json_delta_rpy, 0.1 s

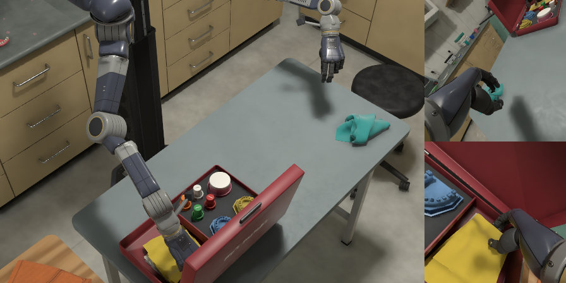R 606 -460 841, -12 0 -99, 99 2 -12, 17, tips 15 31 124, 24 63 126, 6 63 125, -10 40 64, -21 39 58. L 506 349 973, 10 -10 -99, -70 70 -14, 30, tips 15 -24 124, 24 -69 126, 7 -69 126, -10 -40 66, -21 -39 60. Base. Camera 1255 -1076 2353, -45 50 -74, 74 67 0

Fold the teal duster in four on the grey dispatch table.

{"right": {"grip": 0.20, "ring": {"ring_x": 0.1, "ring_y": 0.2, "ring_z": 1.8}}}
